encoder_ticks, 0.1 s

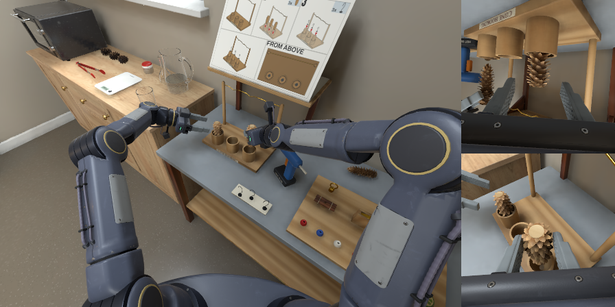R joints -23 34 -7 101 9 -3 -28, 617 -24 155, 73 38 -58, 46 -89 0, 40. L joints 17 61 6 46 45 72 75, 698 170 112, 27 -88 -39, 96 30 0, 62. Torso joints 391. Base. Camera 53 8 650, 67 6 -74, 9 -100 0
1791,2439,1964,3195,2155,2015,1733,40,2240,2747,2117,2573,2561,2864,2897,62,391,0,0,2048

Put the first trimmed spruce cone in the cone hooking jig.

1807,2452,1979,3201,2149,1995,1731,30,2240,2748,2117,2572,2561,2864,2898,62,391,0,0,2048
